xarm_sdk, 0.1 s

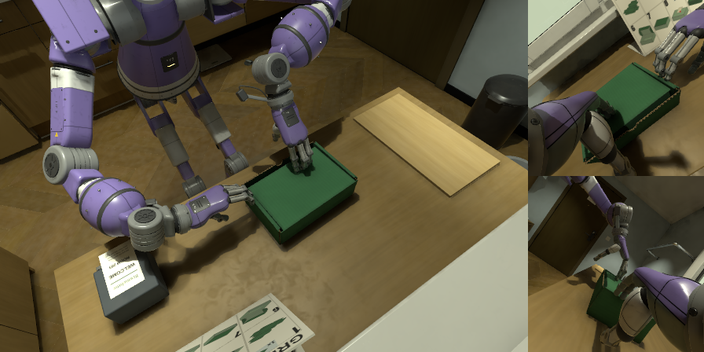R 515 -83 64, 4 54 -84, 5 84 54, 68, tips 15 6 124, 21 88 126, 4 88 126, -12 88 122. L 476 109 94, -13 1 -99, -99 7 13, 96, tips 15 10 124, 21 -103 125, 4 -104 125, -12 -104 122. Base. Camera 927 -207 722, -54 28 -79, 57 82 -9
right.set_servo_cartesian([514.9, -83.3, 64.3, 147.1, 0.3, 176.2])
right.set_gripper_position(600)
right.move_thumb(14.5, 5.5, 124.4)
right.move_index(20.9, 88.2, 125.8)
right.move_middle(4.0, 88.3, 125.5)
right.move_ring(-12.5, 88.4, 121.6)
left.set_servo_cartesian([476.4, 109.4, 94.3, 172.4, 0.1, -93.9])
left.set_gripper_position(850)
left.move_thumb(14.6, 10.0, 123.6)
left.move_index(20.7, -103.4, 125.0)
left.move_middle(4.1, -103.6, 125.4)
left.move_ring(-12.4, -104.3, 121.6)
base.move(0.0, 0.0, 0.0)

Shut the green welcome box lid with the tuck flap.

right.set_servo_cartesian([512.7, -79.0, 63.9, 150.1, -0.2, 176.0])
right.set_gripper_position(495)
right.move_thumb(14.5, 15.5, 124.4)
right.move_index(20.9, 80.2, 125.8)
right.move_middle(4.0, 87.4, 125.5)
right.move_ring(-12.5, 78.4, 121.6)
left.set_servo_cartesian([478.3, 109.4, 100.3, 171.9, 0.0, -93.9])
left.set_gripper_position(709)
left.move_thumb(14.6, -3.0, 124.6)
left.move_index(20.7, -92.4, 126.0)
left.move_middle(4.1, -93.6, 125.4)
left.move_ring(-12.4, -94.3, 121.6)
base.move(-0.1, -0.1, 0.0)
